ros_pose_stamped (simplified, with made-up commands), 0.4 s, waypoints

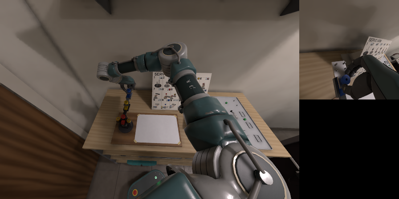R 618 -152 213, 0 0 -100, 19 -98 0, 25, tips 15 27 124, 24 66 125, 7 67 125, -10 42 56, -22 42 51. Base. Head -29 50. Camera 123 -40 689, 56 -31 -77, -49 -87 0
pose: {position: {x: 0.6184, y: -0.1518, z: 0.2129}, orientation: {x: 0.995, y: 0.095, z: 0.000, w: 0.001}}
gripper: {position: 0.0249}
thumb: {thumb_x: 0.0146, thumb_y: 0.0266, thumb_z: 0.1244}
index: {index_x: 0.0238, index_y: 0.0658, index_z: 0.1248}
middle: {middle_x: 0.0065, middle_y: 0.0671, middle_z: 0.1253}
ring: {ring_x: -0.0097, ring_y: 0.0415, ring_z: 0.0562}
little: {little_x: -0.0219, little_y: 0.0416, little_z: 0.0512}
base: {forward: 0.0000, left: 0.0000, turn_left: 0.000}
head: {pan: -0.507, tilt: 0.871}

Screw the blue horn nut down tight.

pose: {position: {x: 0.6181, y: -0.1523, z: 0.2128}, orientation: {x: 0.874, y: 0.486, z: -0.001, w: 0.000}}
gripper: {position: 0.0277}
thumb: {thumb_x: 0.0146, thumb_y: 0.0252, thumb_z: 0.1239}
index: {index_x: 0.0237, index_y: 0.0674, index_z: 0.1248}
middle: {middle_x: 0.0065, middle_y: 0.0691, middle_z: 0.1252}
ring: {ring_x: -0.0099, ring_y: 0.0411, ring_z: 0.0560}
little: {little_x: -0.0213, little_y: 0.0409, little_z: 0.0520}
head: {pan: -0.506, tilt: 0.872}
